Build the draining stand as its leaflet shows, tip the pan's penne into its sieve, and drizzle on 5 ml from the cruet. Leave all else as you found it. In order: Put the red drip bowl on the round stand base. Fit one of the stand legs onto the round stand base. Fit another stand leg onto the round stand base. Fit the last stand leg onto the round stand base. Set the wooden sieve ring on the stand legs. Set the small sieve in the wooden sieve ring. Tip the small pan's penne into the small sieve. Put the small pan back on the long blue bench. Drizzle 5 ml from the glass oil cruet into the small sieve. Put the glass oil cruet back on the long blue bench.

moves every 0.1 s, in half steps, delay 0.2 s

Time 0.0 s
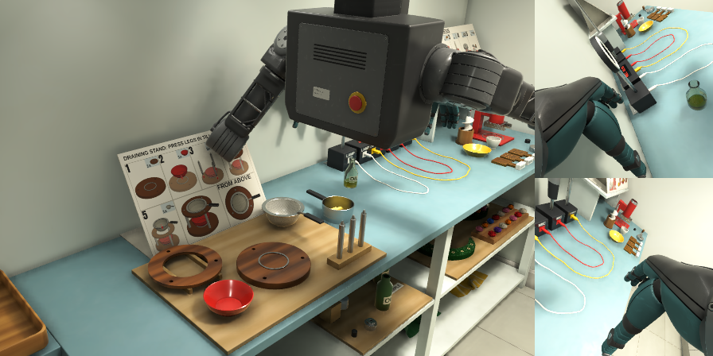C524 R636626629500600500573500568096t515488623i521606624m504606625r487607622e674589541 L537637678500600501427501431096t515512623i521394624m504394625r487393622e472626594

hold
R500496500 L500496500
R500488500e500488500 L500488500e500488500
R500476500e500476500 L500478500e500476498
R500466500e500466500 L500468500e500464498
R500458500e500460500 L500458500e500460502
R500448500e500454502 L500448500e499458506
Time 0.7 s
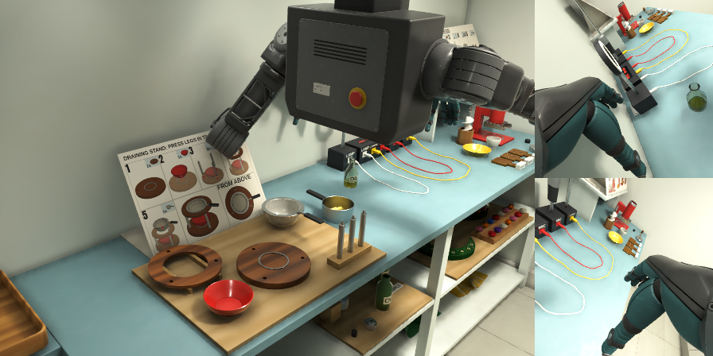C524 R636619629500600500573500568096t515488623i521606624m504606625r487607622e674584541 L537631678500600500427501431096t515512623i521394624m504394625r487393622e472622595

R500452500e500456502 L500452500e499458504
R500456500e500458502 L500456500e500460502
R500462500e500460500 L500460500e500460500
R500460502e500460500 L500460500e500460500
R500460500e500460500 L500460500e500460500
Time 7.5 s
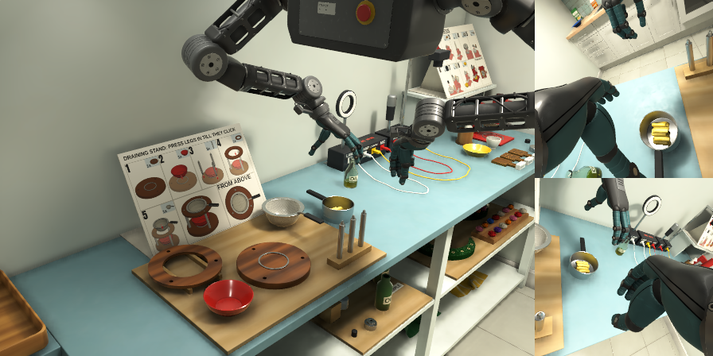C524 R591637559500600500494500600032t515523625i524570625m507570625r490540566e670561494 L553644609500600500407500537096t515526615i521380616m504380617r487379613e460564579

hold
B500500501
B500500505
B499500511
B498500518
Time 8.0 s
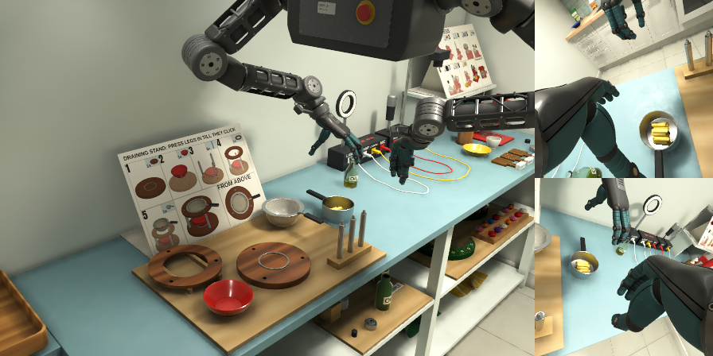C524 R591637559500600500494500600032t515523625i524570625m507570625r490540566e670561495 L553645609500600500407500537096t515526615i521380616m504380617r487379613e460564579

B498500526
B498500532
B497500538
B496500544
B496501551
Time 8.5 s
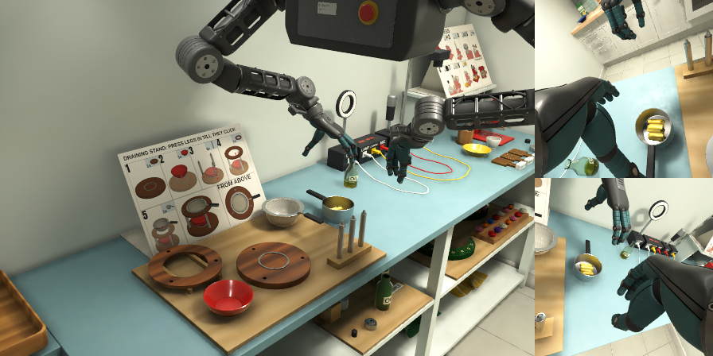C524 R589637561500600500485500599032t515523625i524570625m507570625r490540566e674561506 L547644608500600500404500529096t515526615i521380616m504380617r487379613e456564568

B495501556
B495501561
B494501565
B494502569
B493503573
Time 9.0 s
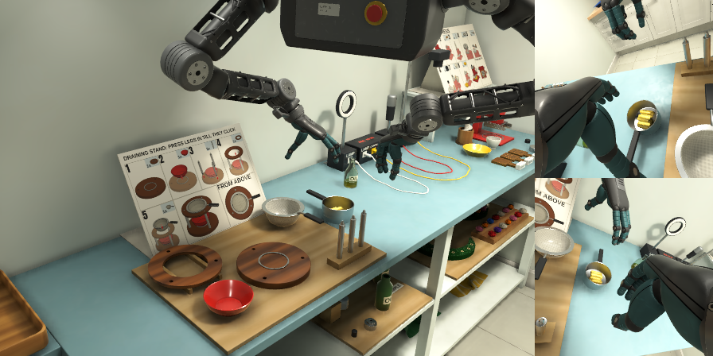C524 R582637567500600500463500593032t515523625i524570625m507570625r490540566e678561531 L530644603500600500400500506096t515526615i521380616m504380617r487379613e451564545

B493502577
B493503579
B493504581
B493505583
B493505585
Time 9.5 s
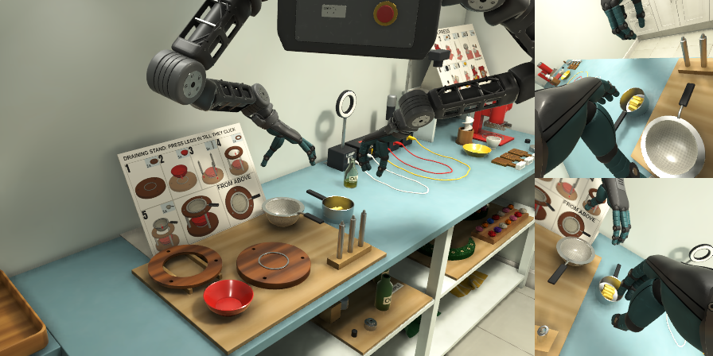C524 R571637572500600500438500578032t515523625i524570625m507570625r490540566e673561565 L511644591500600500403500477096t515526615i521380616m504380617r487379613e452564513

B493505585
B494506585
B494507584
B494506583
B495506581
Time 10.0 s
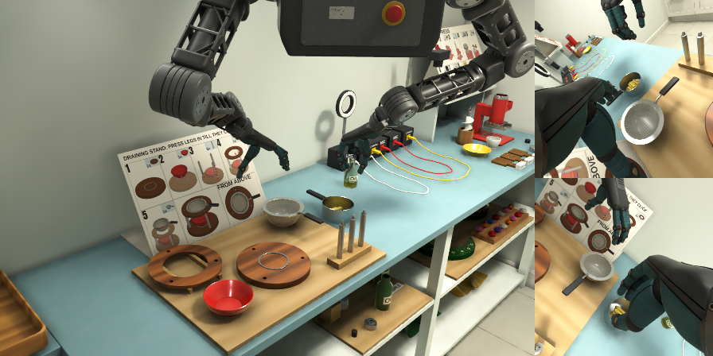C524 R558637574500600500418500557032t515523625i524570625m507570625r490540566e656561599 L495644575500600500413500450096t515526615i521380616m504380617r487379613e462564480

B496507579
B497507576
B497506573
B497506569
B498506565
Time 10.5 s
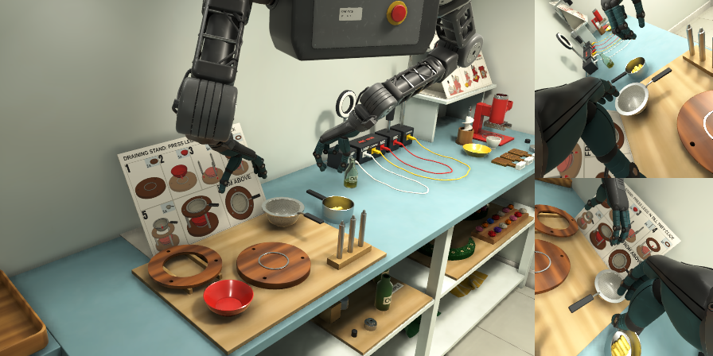C524 R544637572500600500405500530032t515523625i524570625m507570625r490540566e630561626 L483644555500600500432500427096t515526615i521380616m504380617r487379613e480564455

B499505560
B499504555
B499504550
B499504544
B500503537
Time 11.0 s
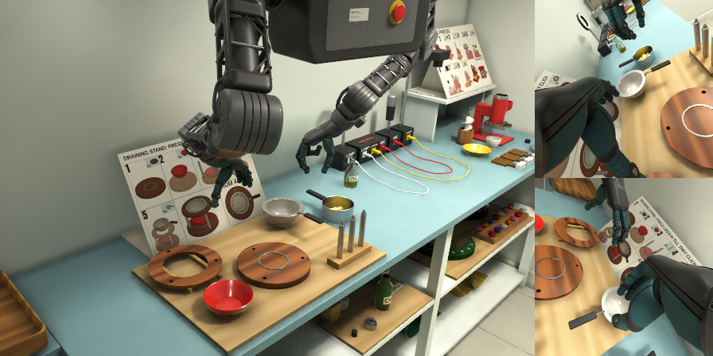C524 R533637569500600500400500506032t515523625i524570625m507570625r490540566e606561641 L478644538500600500452500412096t515526615i521380616m504380617r487379613e497564442

B500502531
B500502525
B500501518
B500501511
hold
